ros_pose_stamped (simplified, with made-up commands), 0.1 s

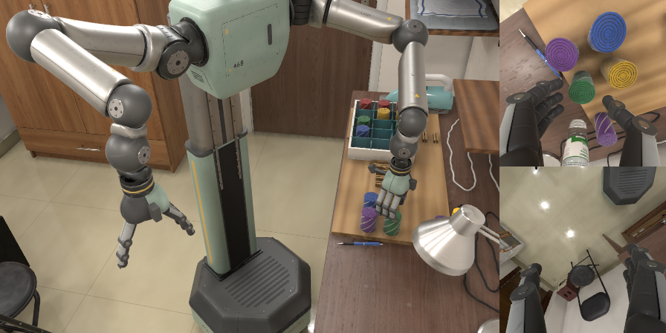R 421 -526 1186, 0 0 -100, 0 100 0, 126, tips 0 -75 145, 23 74 147, 0 74 147, -23 74 147. L 527 198 878, 1 0 -100, -10 99 0, 61, tips 0 40 145, 23 -38 146, 0 -38 146, -23 -37 146. Base. Camera 1081 -758 1880, -63 47 -61, 64 76 -7
right_pose: {position: {x: 0.4208, y: -0.5255, z: 1.1865}, orientation: {x: 0.000, y: -1.000, z: -0.001, w: 0.001}}
right_gripper: {position: 0.1261}
right_thumb: {thumb_x: 0.0000, thumb_y: -0.0753, thumb_z: 0.1451}
right_index: {index_x: 0.0230, index_y: 0.0736, index_z: 0.1467}
right_middle: {middle_x: 0.0000, middle_y: 0.0736, middle_z: 0.1467}
right_ring: {ring_x: -0.0230, ring_y: 0.0736, ring_z: 0.1467}
left_pose: {position: {x: 0.5265, y: 0.1982, z: 0.8776}, orientation: {x: -0.051, y: 0.999, z: 0.002, w: 0.004}}
left_gripper: {position: 0.0608}
left_thumb: {thumb_x: 0.0000, thumb_y: 0.0401, thumb_z: 0.1449}
left_index: {index_x: 0.0230, index_y: -0.0378, index_z: 0.1464}
left_middle: {middle_x: 0.0000, middle_y: -0.0384, middle_z: 0.1463}
left_ring: {ring_x: -0.0230, ring_y: -0.0374, ring_z: 0.1464}
base: {forward: 0.0000, left: 0.0000, turn_left: 0.000}

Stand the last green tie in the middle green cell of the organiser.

right_pose: {position: {x: 0.4205, y: -0.5251, z: 1.1865}, orientation: {x: 0.000, y: -1.000, z: 0.000, w: 0.001}}
left_pose: {position: {x: 0.5307, y: 0.1929, z: 0.8767}, orientation: {x: -0.050, y: 0.999, z: 0.001, w: 0.006}}
left_thumb: {thumb_x: 0.0000, thumb_y: 0.0396, thumb_z: 0.1449}
left_index: {index_x: 0.0230, index_y: -0.0384, index_z: 0.1464}
left_middle: {middle_x: 0.0000, middle_y: -0.0387, middle_z: 0.1464}
left_ring: {ring_x: -0.0230, ring_y: -0.0373, ring_z: 0.1461}
base: {forward: 0.0000, left: -0.0001, turn_left: 0.000}
